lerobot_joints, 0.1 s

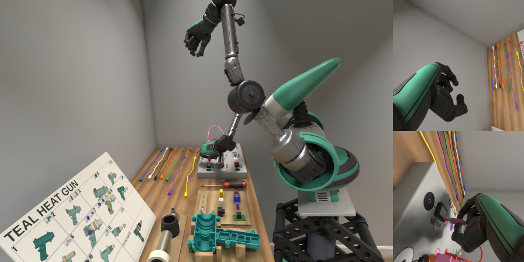R joints 134 10 -120 110 66 -99 75, 507 -82 61, 13 -72 -68, 99 9 9, 1, tips 17 35 106, 18 57 108, 7 44 64, -10 43 57, -22 42 52. L joints 147 11 -38 44 61 -115 -17, 477 137 564, 34 20 -92, -72 68 -12, 11, tips 18 -28 106, 18 -66 108, 6 -43 75, -10 -40 66, -21 -39 60. Torso joints 176. Base. Camera 126 1005 536, 37 -89 -27, -93 -37 -5
{"right_j1.pos": 134.0, "right_j2.pos": 10.1, "right_j3.pos": -119.8, "right_j4.pos": 110.3, "right_j5.pos": 66.4, "right_j6.pos": -99.0, "right_j7.pos": 75.4, "right_grip.pos": 1, "right_thumb_x.pos": 17.0, "right_thumb_y.pos": 34.7, "right_thumb_z.pos": 106.0, "right_index_x.pos": 18.4, "right_index_y.pos": 56.7, "right_index_z.pos": 108.2, "right_middle_x.pos": 6.5, "right_middle_y.pos": 44.4, "right_middle_z.pos": 64.3, "right_ring_x.pos": -10.3, "right_ring_y.pos": 42.8, "right_ring_z.pos": 57.1, "right_little_x.pos": -22.1, "right_little_y.pos": 41.6, "right_little_z.pos": 51.6, "left_j1.pos": 146.9, "left_j2.pos": 10.6, "left_j3.pos": -38.0, "left_j4.pos": 43.5, "left_j5.pos": 61.4, "left_j6.pos": -115.1, "left_j7.pos": -16.6, "left_grip.pos": 11, "left_thumb_x.pos": 17.8, "left_thumb_y.pos": -28.5, "left_thumb_z.pos": 106.1, "left_index_x.pos": 17.9, "left_index_y.pos": -65.5, "left_index_z.pos": 107.6, "left_middle_x.pos": 6.1, "left_middle_y.pos": -43.4, "left_middle_z.pos": 74.5, "left_ring_x.pos": -10.1, "left_ring_y.pos": -40.1, "left_ring_z.pos": 65.9, "left_little_x.pos": -21.3, "left_little_y.pos": -38.8, "left_little_z.pos": 59.6, "t1.pos": 175.9, "forward.pos": 0.0, "left.pos": 0.0, "turn_left.pos": 0.0}

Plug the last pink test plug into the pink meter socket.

{"right_j1.pos": 133.8, "right_j2.pos": 9.9, "right_j3.pos": -120.0, "right_j4.pos": 110.2, "right_j5.pos": 66.2, "right_j6.pos": -98.9, "right_j7.pos": 75.6, "right_grip.pos": 0, "right_thumb_x.pos": 21.5, "right_thumb_y.pos": 61.8, "right_thumb_z.pos": 87.0, "right_index_x.pos": 24.9, "right_index_y.pos": 31.7, "right_index_z.pos": 88.2, "right_middle_x.pos": 6.5, "right_middle_y.pos": 44.4, "right_middle_z.pos": 65.1, "right_ring_x.pos": -9.3, "right_ring_y.pos": 42.3, "right_ring_z.pos": 57.9, "right_little_x.pos": -21.4, "right_little_y.pos": 41.6, "right_little_z.pos": 51.9, "left_j1.pos": 146.9, "left_j2.pos": 10.5, "left_j3.pos": -38.0, "left_j4.pos": 43.5, "left_j5.pos": 61.4, "left_j6.pos": -115.1, "left_j7.pos": -16.7, "left_grip.pos": 11, "left_thumb_x.pos": 17.5, "left_thumb_y.pos": -28.9, "left_thumb_z.pos": 105.7, "left_index_x.pos": 17.8, "left_index_y.pos": -65.6, "left_index_z.pos": 107.6, "left_middle_x.pos": 6.1, "left_middle_y.pos": -43.5, "left_middle_z.pos": 74.6, "left_ring_x.pos": -10.0, "left_ring_y.pos": -40.2, "left_ring_z.pos": 66.3, "left_little_x.pos": -21.0, "left_little_y.pos": -38.8, "left_little_z.pos": 59.9, "t1.pos": 175.9, "forward.pos": 0.0, "left.pos": -0.1, "turn_left.pos": 0.0}
